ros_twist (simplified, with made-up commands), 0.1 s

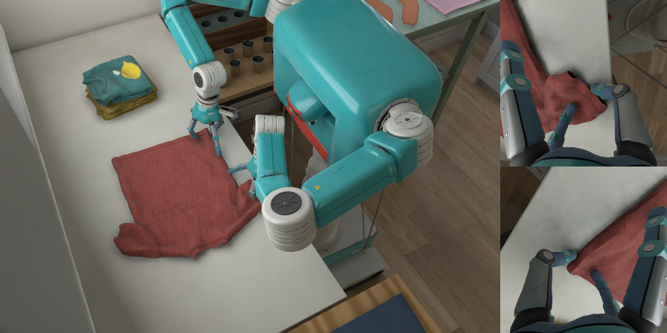R 352 -170 795, 14 0 -99, 99 3 14, 34, tips 0 -23 123, 96 0 108, 0 24 123, -96 0 108. L 293 78 795, 12 7 -99, -82 -55 -14, 34, tips 0 23 123, 96 0 109, 0 -24 123, -96 0 108. Base. Camera 626 697 1799, -27 -55 -79, -90 43 1

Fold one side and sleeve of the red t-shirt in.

right_twist: {linear: {x: 0.009, y: -0.002, z: -0.003}, angular: {x: 0.00, y: 0.00, z: 0.00}}
right_gripper: {position: 0.029}
right_thumb: {thumb_x: 0.000, thumb_y: 0.000, thumb_z: 0.000}
right_index: {index_x: 0.000, index_y: 0.000, index_z: 0.000}
right_middle: {middle_x: 0.000, middle_y: -0.011, middle_z: 0.000}
right_ring: {ring_x: 0.000, ring_y: 0.000, ring_z: 0.000}
left_twist: {linear: {x: 0.007, y: 0.006, z: -0.004}, angular: {x: 0.00, y: 0.00, z: 0.00}}
left_gripper: {position: 0.027}
left_thumb: {thumb_x: 0.000, thumb_y: -0.018, thumb_z: -0.002}
left_index: {index_x: 0.000, index_y: 0.000, index_z: 0.000}
left_middle: {middle_x: 0.000, middle_y: 0.013, middle_z: 0.001}
left_ring: {ring_x: 0.000, ring_y: 0.000, ring_z: 0.000}
cmd_vel: {linear: {x: 0.000, y: 0.000}, angular: {z: 0.00}}
